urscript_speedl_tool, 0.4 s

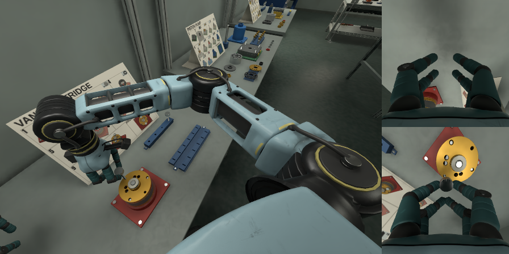R -231 418 183, 3 100 -2, 26 -3 -96, 19, tips 18 -16 131, 19 19 131, -19 5 130, -19 -6 130. L -447 449 18, 0 100 0, -73 0 68, 27, tips 19 22 131, 19 -22 131, -19 -22 131, -19 22 131. Base. Camera 574, 0 76 65, 100 0 0

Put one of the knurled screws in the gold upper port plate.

speedl(in_tool([0.000, -0.001, 0.024, 0.00, 0.00, 0.00]), a=5) # right
rq_move(246) # right
set_thumb([0.000, -0.003, 0.000]) # right
set_index([0.000, 0.000, 0.000]) # right
set_middle([0.000, 0.000, 0.000]) # right
set_ring([0.000, 0.000, 0.000]) # right
speedl(in_tool([0.000, 0.000, 0.000, 0.00, 0.00, 0.00]), a=5) # left
rq_move(193) # left
set_thumb([0.000, 0.000, 0.000]) # left
set_index([0.000, 0.000, 0.000]) # left
set_middle([0.000, 0.000, 0.000]) # left
set_ring([0.000, 0.000, 0.000]) # left
set_base([0.000, 0.000, 0.000])
